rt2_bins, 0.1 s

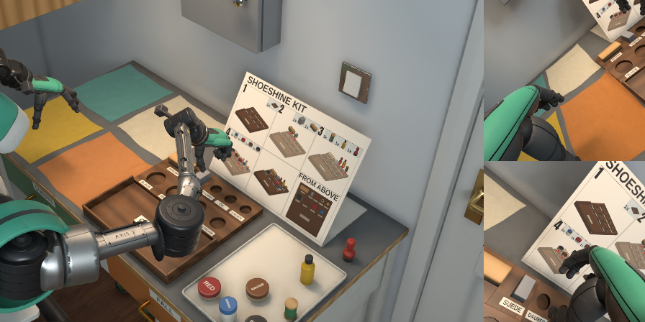R 643 -2 111, 2 0 -100, 100 6 2, 52, tips 15 13 124, 24 80 125, 7 80 125, -10 40 66, -21 39 59. L 379 317 212, 0 0 -100, -100 0 0, 96, tips 15 12 123, 21 -106 124, 4 -106 125, -13 -107 122, -28 -104 102. Base. Camera -139 -981 1172, 51 57 -65, 74 -67 1

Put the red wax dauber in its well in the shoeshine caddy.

0 130 112 130 129 128 127 117 128 128 128 128 128 128 128 128 128 128 128 128 128 128 128 128 128 128 128 128 128 0 128 128 128 128 128 128 128 128 128 128 128 128 128 128 128 128 128 128
